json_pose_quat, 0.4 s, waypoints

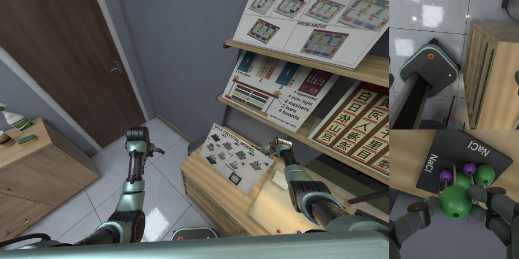R 580 -502 907, 33 -9 -94, 25 97 0, 28, tips 0 -23 145, 12 22 147, -12 23 146. L 475 213 1045, 0 0 -100, 73 -68 0, 126, tips 0 75 145, 12 -74 147, -12 -74 147. Base. Camera 132 -5 1699, 65 -3 -76, -4 -100 0
{"right": {"position": [0.580, -0.502, 0.907], "rotation": [0.173, 0.127, 0.977, -0.022], "gripper": 0.028, "thumb": [0.000, -0.023, 0.145], "index": [0.012, 0.022, 0.147], "middle": [-0.012, 0.023, 0.146]}, "left": {"position": [0.475, 0.213, 1.045], "rotation": [0.000, 0.917, 0.398, -0.002], "gripper": 0.126, "thumb": [0.000, 0.075, 0.145], "index": [0.012, -0.074, 0.147], "middle": [-0.012, -0.074, 0.147]}, "base": [0.000, 0.000, 0.000]}

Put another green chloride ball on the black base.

{"right": {"position": [0.580, -0.503, 0.889], "rotation": [0.173, 0.127, 0.976, -0.022], "gripper": 0.014, "thumb": [0.000, -0.018, 0.144], "index": [0.012, 0.018, 0.146], "middle": [-0.012, 0.020, 0.146]}}
